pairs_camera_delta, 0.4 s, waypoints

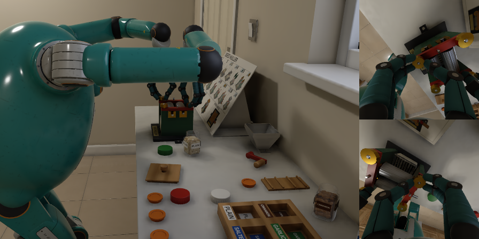R 37 -61 1232, -5 94 33, 64 28 -71, 16, tips 0 -18 145, 12 15 146, -12 14 145. L -67 -90 1313, 0 96 29, 92 12 -39, 15, tips 0 17 144, 12 -14 145, -12 -15 145. Base. Camera 1284, 2 -95 -32

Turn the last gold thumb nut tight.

R: position x=+0 y=-1 z=+0 rotation rx=-2.2 ry=+52.4 rz=+18.5 grip=-15 thumb thumb_x=+0 thumb_y=+18 thumb_z=-8 index index_x=+0 index_y=-12 index_z=-5 middle middle_x=+0 middle_y=-9 middle_z=-4 | L: position x=+0 y=-1 z=+1 rotation rx=-0.2 ry=+52.8 rz=+16.2 grip=-15 thumb thumb_x=+0 thumb_y=-19 thumb_z=-8 index index_x=+0 index_y=+11 index_z=-4 middle middle_x=+0 middle_y=+13 middle_z=-5 | base forward=+0 left=+0 turn_left=+0.0
